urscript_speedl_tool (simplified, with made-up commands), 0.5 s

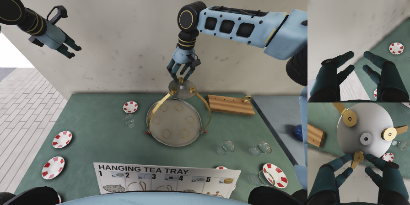R 116 335 412, 0 100 0, -94 0 -35, 30, tips 19 -23 131, 19 23 131, -19 23 131, -19 -23 131. L -326 225 450, 0 77 64, 71 45 -54, 21, tips 19 18 131, 19 -18 131, -19 -18 131, -19 18 131. Base. Head 0 52. Camera 634, 0 79 61, 100 0 0

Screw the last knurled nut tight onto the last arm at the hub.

right: speedl(in_tool([0.001, 0.013, -0.001, 0.01, -0.01, -0.72]), a=5)
right: rq_move(185)
right: set_thumb([0.000, 0.000, 0.000])
right: set_index([0.000, 0.000, 0.000])
right: set_middle([0.000, 0.000, 0.000])
right: set_ring([0.000, 0.000, 0.000])
left: speedl(in_tool([0.000, 0.000, 0.000, 0.00, 0.00, 0.00]), a=5)
left: rq_move(208)
left: set_thumb([0.000, 0.000, 0.000])
left: set_index([0.000, 0.000, 0.000])
left: set_middle([0.000, 0.000, 0.000])
left: set_ring([0.000, 0.000, 0.000])
set_base([0.000, 0.000, 0.000])
set_head([0.00, 0.00])
